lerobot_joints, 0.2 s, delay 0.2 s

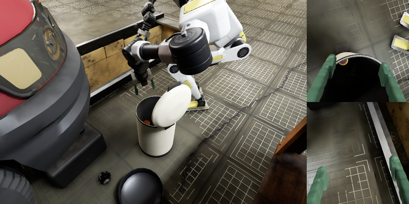R joints 91 64 -92 139 -20 -51 -103, 481 -198 402, 44 37 -82, 64 -76 0, 124. L joints 133 78 -112 131 -58 0 -117, 423 346 437, -9 -36 -93, -96 -23 19, 88. Torso joints 21. Camera 414 1101 1083, -4 -71 -71, -100 5 0
{"right_j1.pos": 91.4, "right_j2.pos": 63.6, "right_j3.pos": -92.1, "right_j4.pos": 139.0, "right_j5.pos": -19.6, "right_j6.pos": -51.2, "right_j7.pos": -103.1, "right_grip.pos": 100, "left_j1.pos": 132.9, "left_j2.pos": 78.3, "left_j3.pos": -111.7, "left_j4.pos": 131.0, "left_j5.pos": -57.5, "left_j6.pos": 0.5, "left_j7.pos": -116.7, "left_grip.pos": 71, "t1.pos": 21.2}

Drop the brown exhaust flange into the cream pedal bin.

{"right_j1.pos": 91.4, "right_j2.pos": 63.6, "right_j3.pos": -92.1, "right_j4.pos": 139.1, "right_j5.pos": -19.7, "right_j6.pos": -51.2, "right_j7.pos": -103.0, "right_grip.pos": 100, "left_j1.pos": 134.9, "left_j2.pos": 63.8, "left_j3.pos": -109.1, "left_j4.pos": 128.6, "left_j5.pos": -56.9, "left_j6.pos": 0.8, "left_j7.pos": -103.6, "left_grip.pos": 71, "t1.pos": 20.2}
